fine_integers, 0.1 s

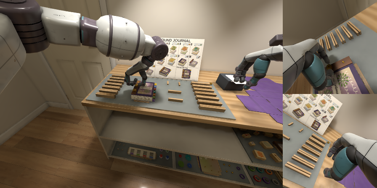R 742 -352 173, 0 0 -100, 100 0 0, 40, tips 22 28 153, 30 88 154, 6 88 154. L 787 147 60, 1 -4 -100, 9 -100 4, 11, tips 24 -36 134, 26 -80 135, 9 -54 93. Base. Camera 266 16 412, 78 15 -61, 18 -98 0
74152,-35157,17261,-22250,-22154,-44,3986,2173,2756,15255,3009,8806,15419,630,8759,15434,78749,14680,5968,30976,1398,75,1105,2435,-3597,13361,2611,-8045,13527,885,-5438,9261,0,0,0

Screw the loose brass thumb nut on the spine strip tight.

74152,-35152,17262,-22249,-22155,-44,3994,2181,2766,15257,3011,8801,15422,632,8768,15433,78746,14673,5966,30975,1397,76,510,2435,-3995,13362,2711,-7546,13527,886,-5458,9227,15,-14,2
